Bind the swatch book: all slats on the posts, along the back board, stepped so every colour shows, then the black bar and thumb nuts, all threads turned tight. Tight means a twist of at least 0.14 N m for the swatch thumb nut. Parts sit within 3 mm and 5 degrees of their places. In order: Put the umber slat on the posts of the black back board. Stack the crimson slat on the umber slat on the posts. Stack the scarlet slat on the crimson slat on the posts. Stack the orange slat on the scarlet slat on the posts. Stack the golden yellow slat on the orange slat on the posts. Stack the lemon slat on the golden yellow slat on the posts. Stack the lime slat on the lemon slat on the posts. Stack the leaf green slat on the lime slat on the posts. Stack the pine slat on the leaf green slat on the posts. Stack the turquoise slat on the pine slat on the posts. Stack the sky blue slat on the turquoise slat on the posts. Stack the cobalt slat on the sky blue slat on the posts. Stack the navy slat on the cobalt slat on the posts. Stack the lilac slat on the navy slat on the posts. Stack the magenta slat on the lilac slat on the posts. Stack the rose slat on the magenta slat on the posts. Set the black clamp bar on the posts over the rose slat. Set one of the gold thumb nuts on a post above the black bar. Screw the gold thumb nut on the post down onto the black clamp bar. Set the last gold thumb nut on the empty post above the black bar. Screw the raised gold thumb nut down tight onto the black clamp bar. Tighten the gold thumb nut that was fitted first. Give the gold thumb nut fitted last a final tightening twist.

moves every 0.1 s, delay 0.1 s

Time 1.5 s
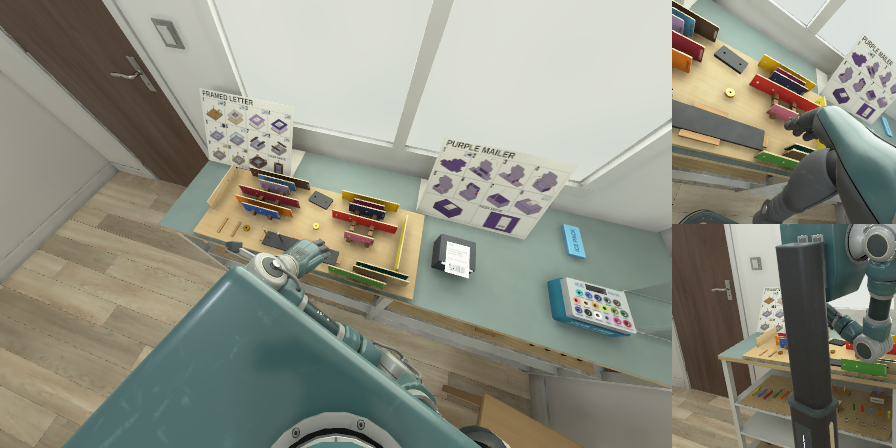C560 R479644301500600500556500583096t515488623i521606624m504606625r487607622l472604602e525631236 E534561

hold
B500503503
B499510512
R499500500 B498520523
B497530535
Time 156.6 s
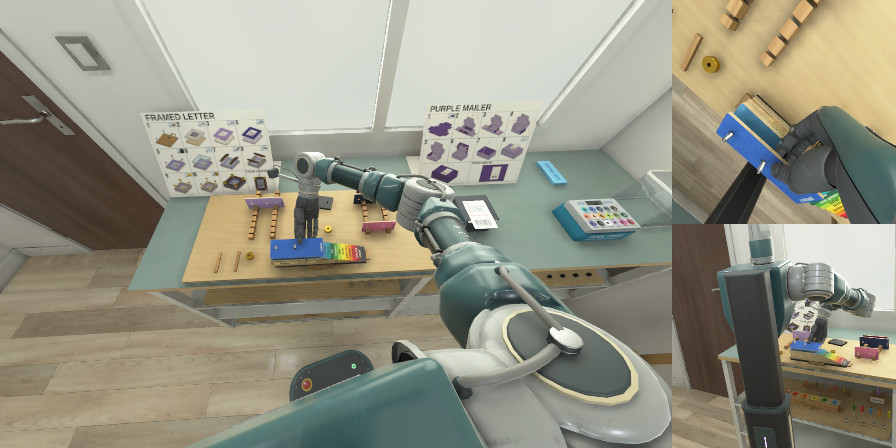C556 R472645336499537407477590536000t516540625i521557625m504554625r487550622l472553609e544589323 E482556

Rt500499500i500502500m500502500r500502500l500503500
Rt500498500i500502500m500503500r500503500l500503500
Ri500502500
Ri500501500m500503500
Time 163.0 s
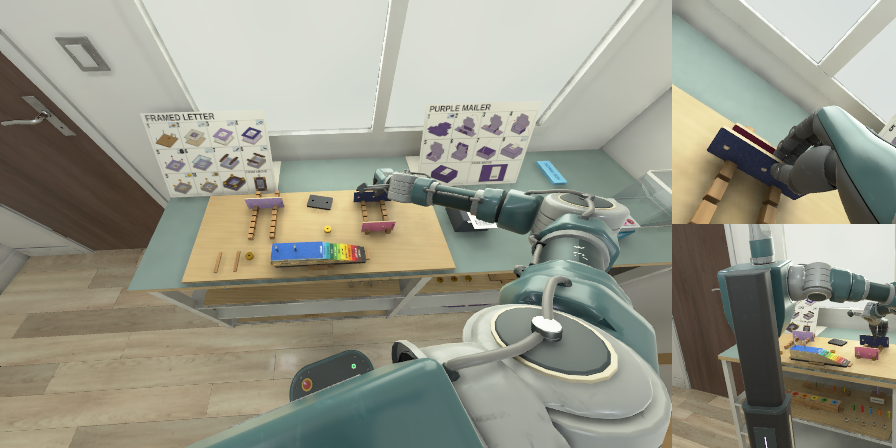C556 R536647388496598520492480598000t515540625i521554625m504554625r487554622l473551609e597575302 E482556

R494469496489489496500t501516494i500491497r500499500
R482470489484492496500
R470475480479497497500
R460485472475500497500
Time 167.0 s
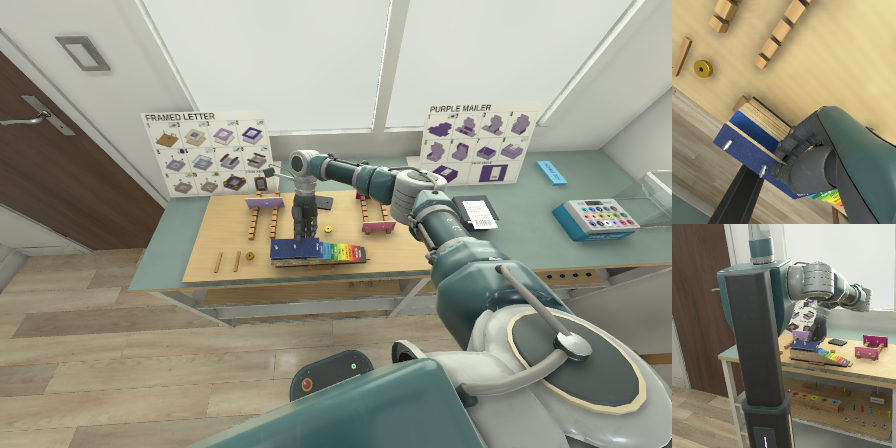C556 R471645337499536407486592536000t515540625i521555625m504554625r488553622l473551609e540586325 E482556

R500501498504501500500t500504499i500498499m500499500r500499500
Rt500499500i500501500m500501500r500501500
Rt500499500i500501500r500502500l500502500
Rt500499500i500502500m500502500r500503500l500503500
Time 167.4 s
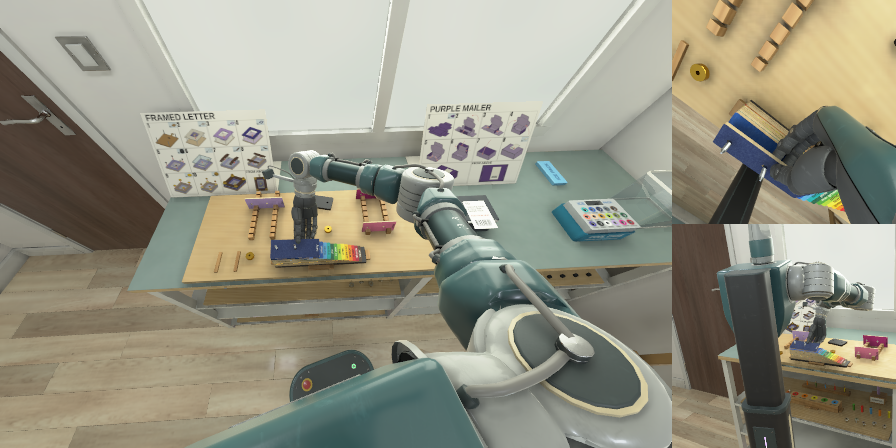C556 R471646336498541409487590541002t515538625i521556625m504555625r488553622l473551609e543584325 E482556

Rt500498500i500503500m500503500r500503500l500503500
Rt500497500i500504500m500504500r500503500l500504500
Ri500502500m500502500
hold
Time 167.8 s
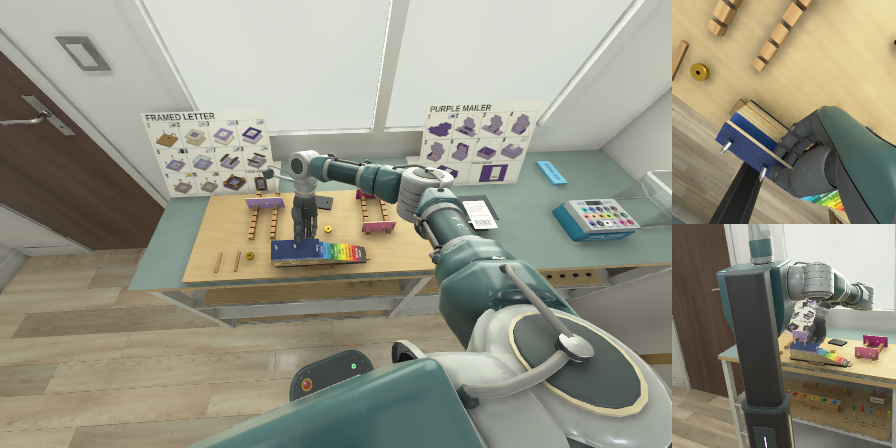C556 R471646336498541409487590541008t515536625i521560625m504557625r488557622l473555609e543584325 E482556

Ri500499500
Rm500501500
hold
Rm499502501
Rm499502501
hold
R500500499
R499500503
R499498507501500500500t500498500i500501500m500503501r500503500l500503500
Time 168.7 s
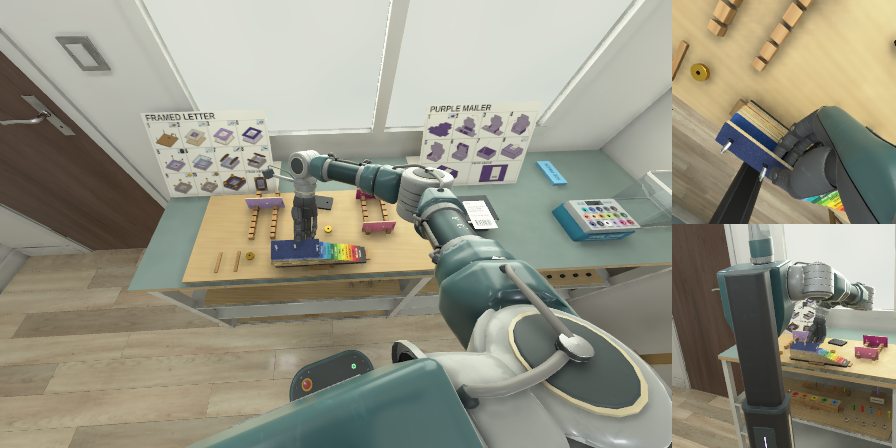C556 R471646337498541409487590541008t515535625i521559625m503558625r488558622l473557609e543584325 E482556

R499490511503500500500l500506500
R498482514508499500500m501501500
R493476516516499500500
R487474517522500500500
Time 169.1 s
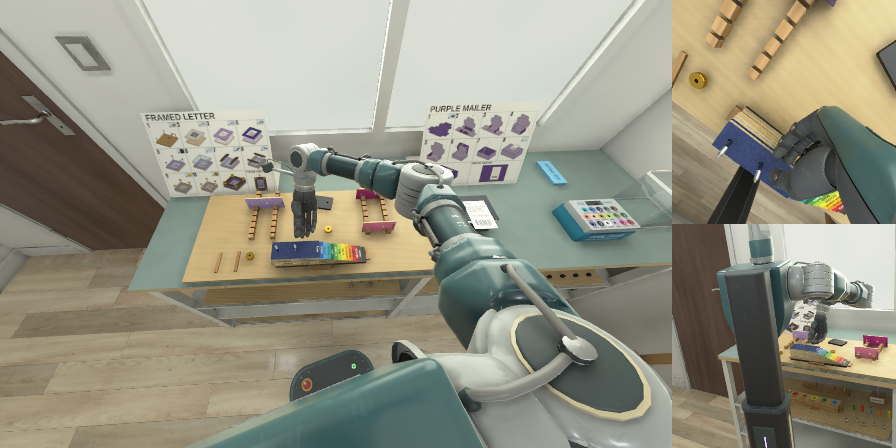C556 R471642341498546411486588546012t515533625i521560625m503561626r487560622l473562609e542581326 E482556

R480481521525500500500
R475491526526500500500
R471496528526499500500
R471497528526499501500
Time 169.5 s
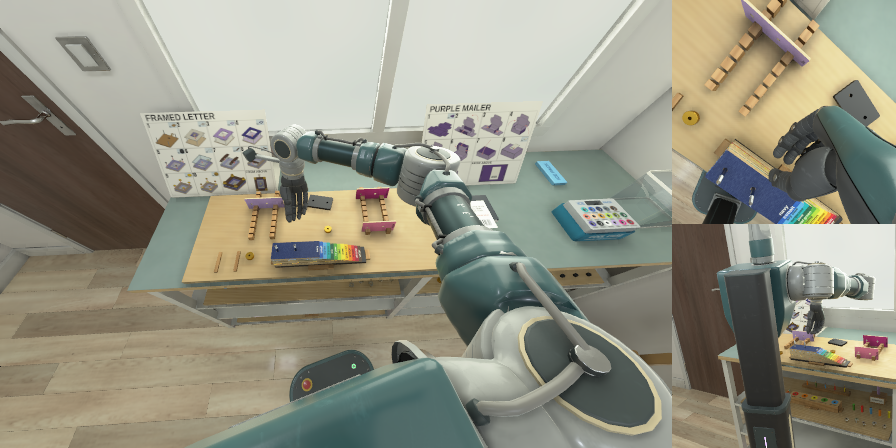C556 R463636352499573432486567573012t515533625i521560625m504561626r487561622l473563609e541574329 E482556

R471497527527499502500e482489503
R472498527527499502500
R473497527526499502500
R474499527526500502500
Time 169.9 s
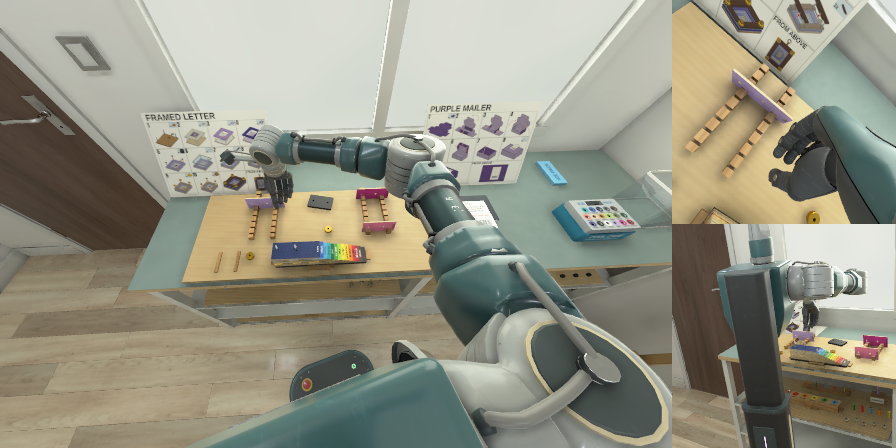C556 R451635366498594465483534592012t515533625i521560625m504561626r487561622l473563609e533570330 E482556

R475503525525500502500
R477508522522500502500
R483517516517500502500
R489524510512500501500
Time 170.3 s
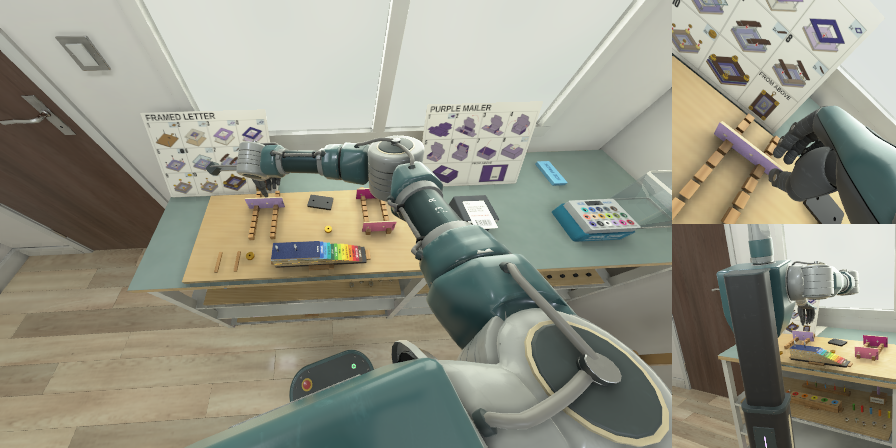C556 R440636378495600499482500598012t515533625i521560625m504561626r487561622l473563609e525571329 E482556

R494523505507500501500
R496515503504500501500
R499508501
R500503499501500500500
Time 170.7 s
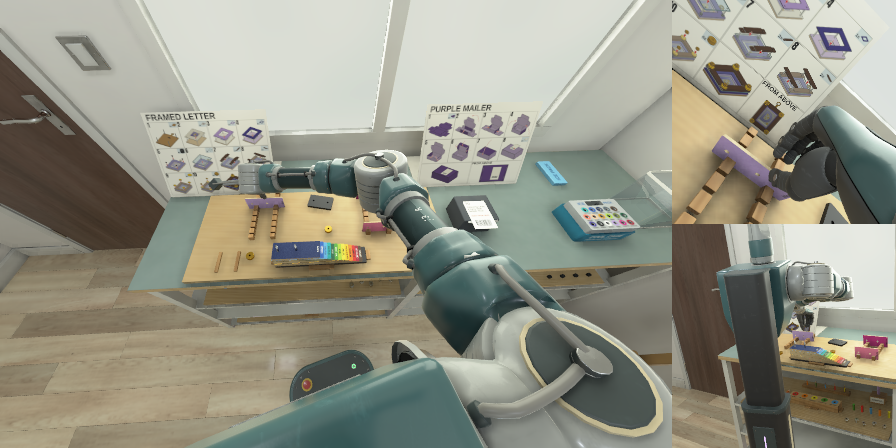C556 R437645382494599511482488598012t515533625i521560625m504561626r487561622l473563609e521577327 E482556

hold
hold
R499503499500501500500e496499499
R499507499
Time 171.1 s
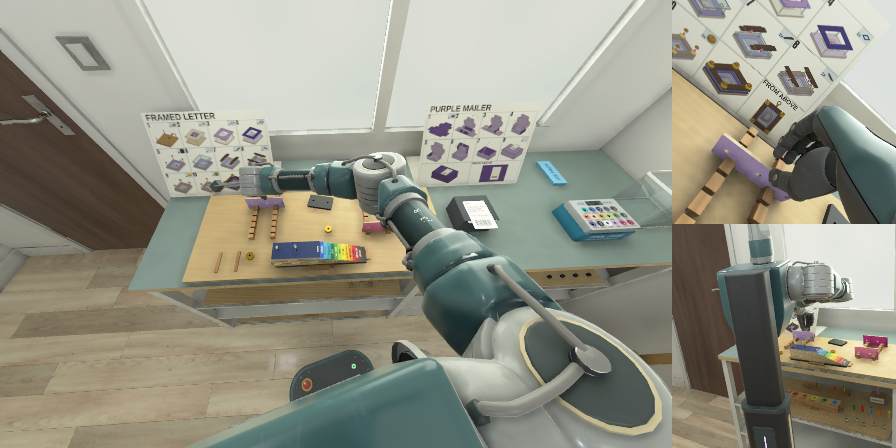C556 R437645382494599511482488598012t515533625i521560625m504561626r487561622l473563609e520577326 E482556

R499511498
R500514498
R500512499501500500500
R500508499
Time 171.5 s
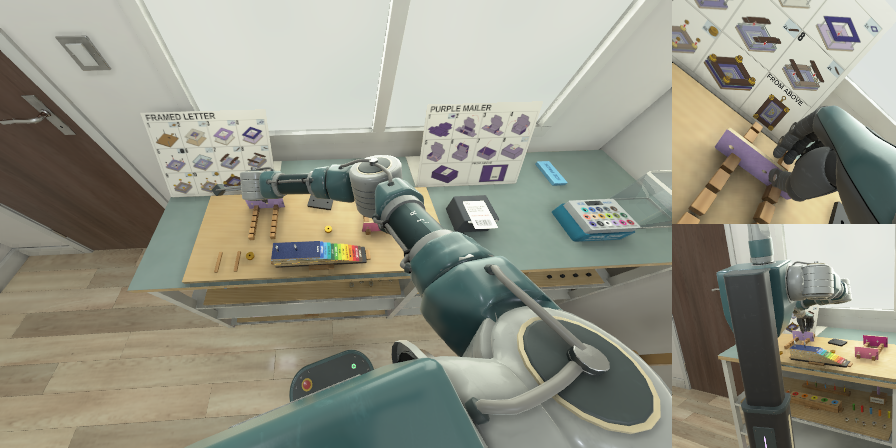C556 R437650382494599511483488598012t515533625i521560625m504561626r487561622l473563609e519579325 E482556

R500504499
hold
R499500499
Rt500505500i500497500m500497500r500497500l500497500
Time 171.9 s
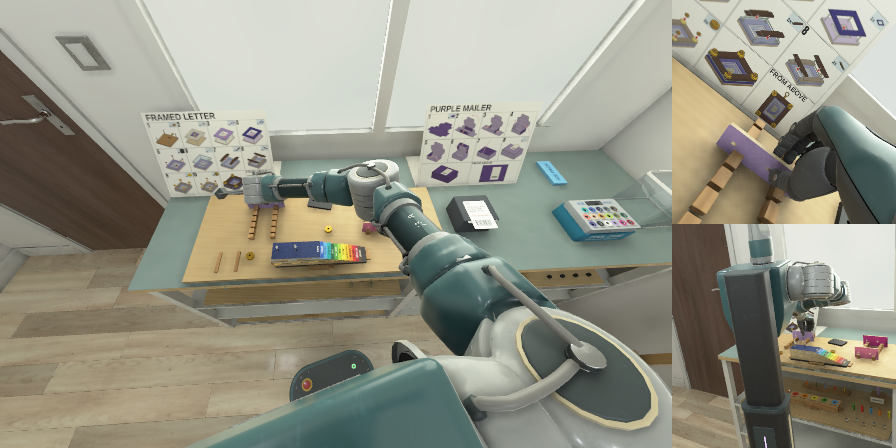C556 R437652382494599512483487598012t515533625i521560625m504561626r487561622l473563609e518580325 E482556

Rt500507500i500495500m500495500r500495500l500495500
Rt500507500i500495500m500494500r500494500l500495500
Rt500506500i500495500m500494500r500494500l500495500
Rt500502500i500499500m500494500r500495500l500495500
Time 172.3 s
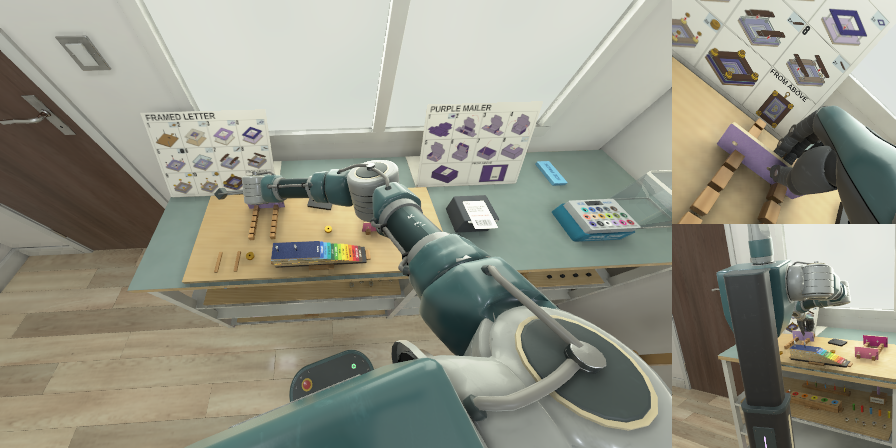C556 R437653382494599512483487598003t515538625i521556626m504556626r487556622l473558609e518580325 E482556

Rt500508497i499496498m500499499r500496500l500495500
Rt501515494i499493497m500499498
Rt502520492i499491496m500498497r500497499
Rt502518493r501496498
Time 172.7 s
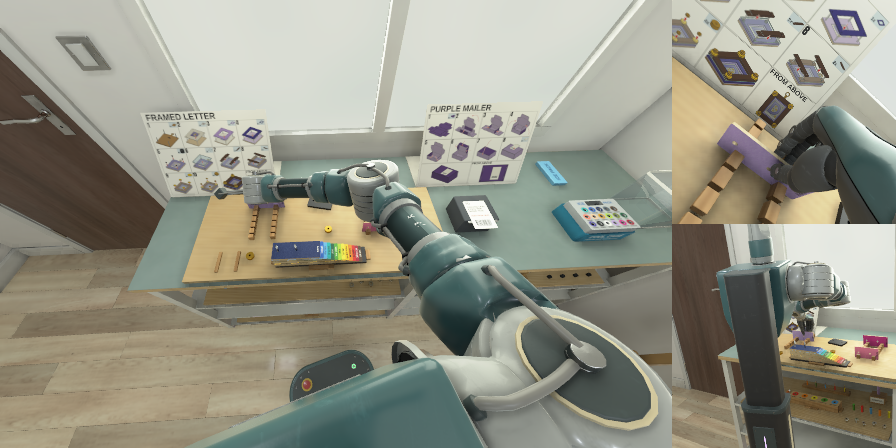C556 R437653382494599512483487598000t515540625i521555625m504554626r487552623l472552609e518580325 E482556

Rr501495498
Rr501496498
Rt501517494
hold
R500498499
R500493499
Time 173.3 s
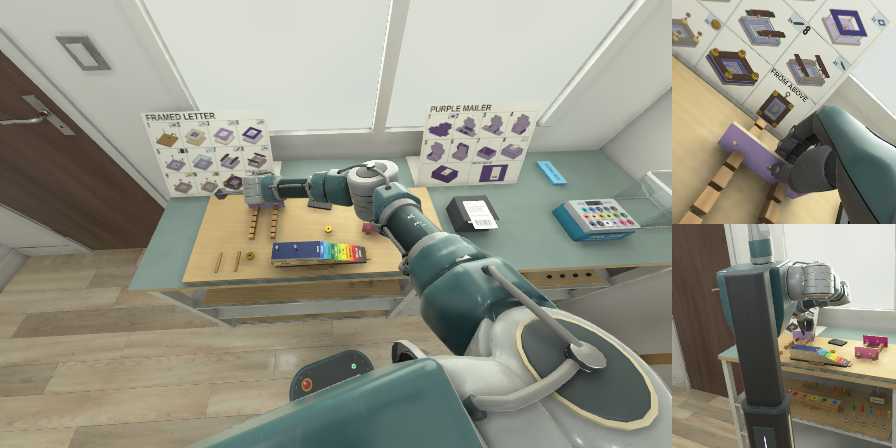C556 R437653382494599512483487598000t515541625i521555625m504554625r487552622l472552609e518580325 E482556

R500486499
R500475499498498500500
R501465498496497499500e507478509
R505458493491497498500
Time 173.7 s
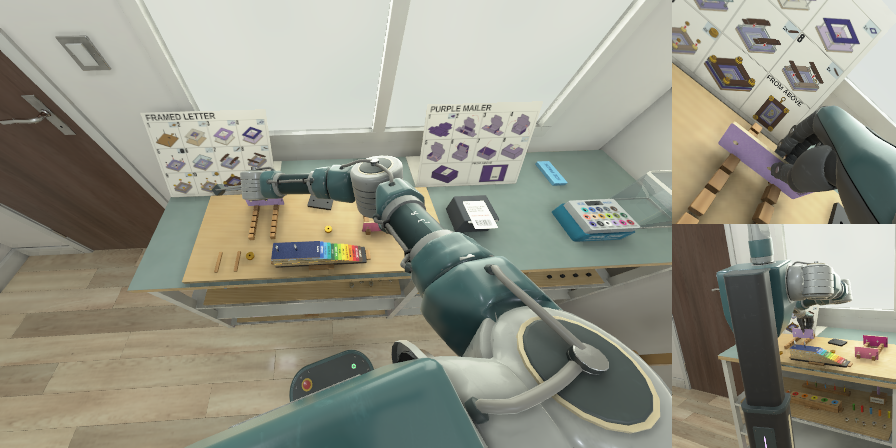C556 R437647382494599511482488598000t515541625i521556625m504554625r487551622l472552609e520578326 E482556

R509460486485498498500
R514474479479499497500
R519491474474500497500
R520500472471500497500
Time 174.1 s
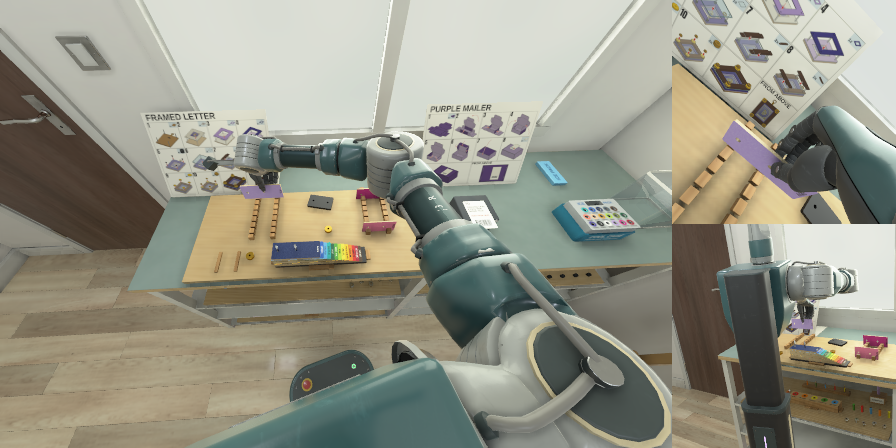C556 R441632377496600491479508597000t515541625i521556625m504554625r488550622l472552609e526568330 E482556

R521502472471500497500
R521503471471501497500e505505499
R521503471471501498500e504506499
R521503471471501498500e503509498
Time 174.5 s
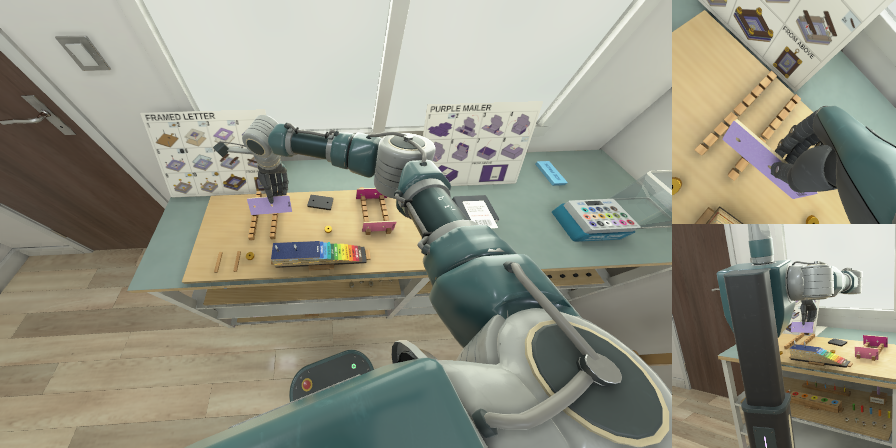C556 R450632364500587451481548586000t515541625i521556625m504554625r488550622l472552609e530569330 E482556

R521504471471501498500e501512497
R521504471471501499500
R521504471472501499500
R522504470472500500500
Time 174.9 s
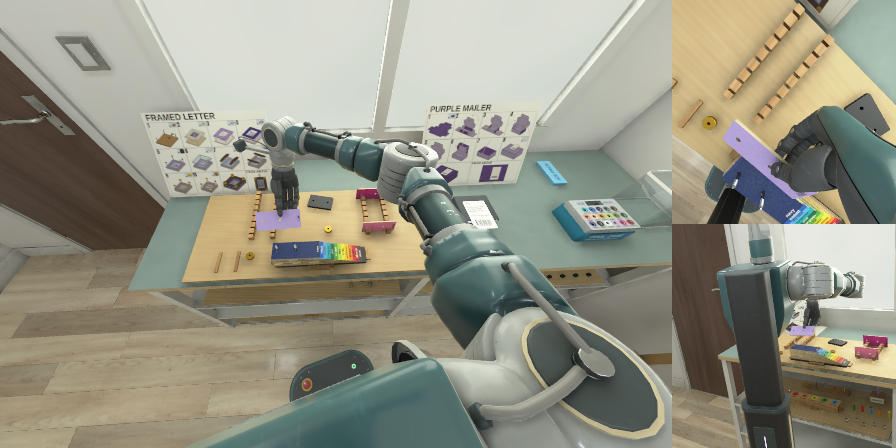C556 R459632351500560420483579559000t515541625i521556625m504554625r488550622l472552609e532574329 E482556

R521504471472500500500
R518508475476500500500
R513510480482500500500t500516493i500490496m501498499r500498499
R506506488490500500500
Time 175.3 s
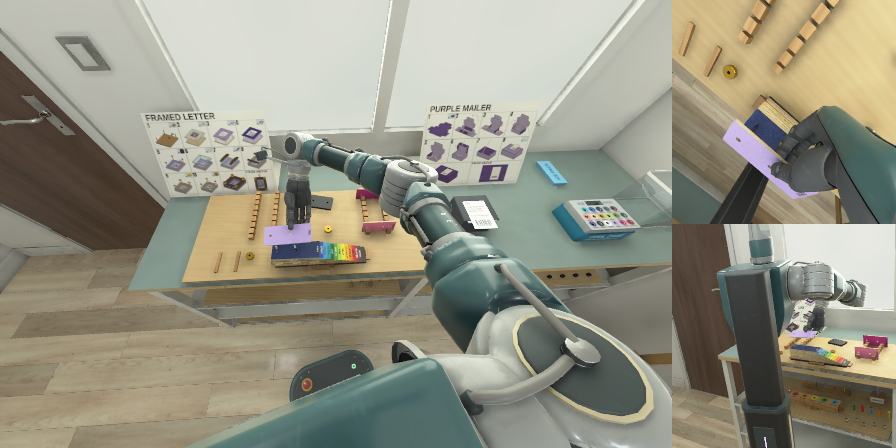C556 R468634339500524403483596524000t515541625i521556625m504554625r488550622l472552609e534582326 E482556

R501502495
hold
hold
R500502498502500500500
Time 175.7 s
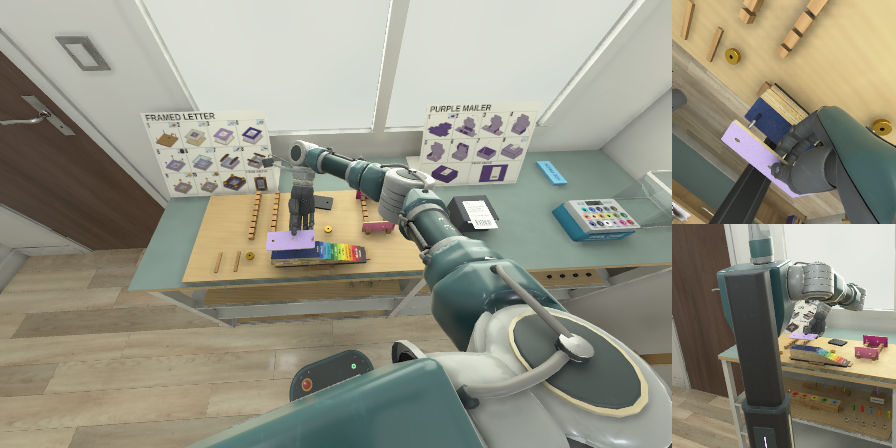C556 R470635336500515401483597515000t515541624i522556625m505554625r487551622l472552609e534585325 E482556

R500506498503500500500
R500509497504501500500
R500510497505501500500
R500509498506500501500i499491497m500499500
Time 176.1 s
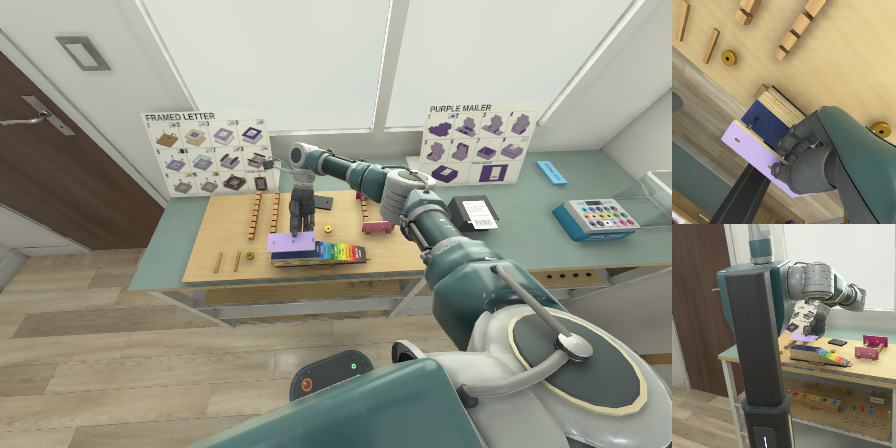C556 R470638336499519402483597519000t515541624i522556625m505554625r487551622l472552609e535586325 E482556

R500509498506500501500
R499508498505500500500
R499506498504500500500
hold
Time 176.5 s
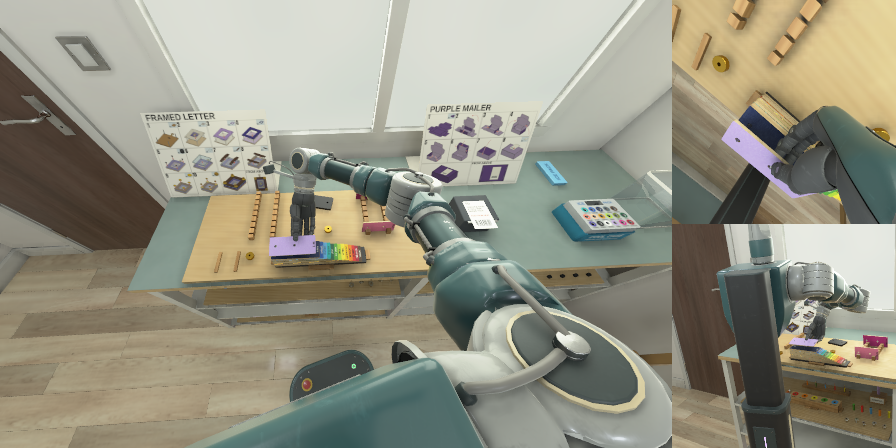C556 R470642335499527404482595526000t515541624i521556625m504554625r487551622l472552609e538587325 E482556

R500501499
hold
hold
R500500498503501501500e505496502
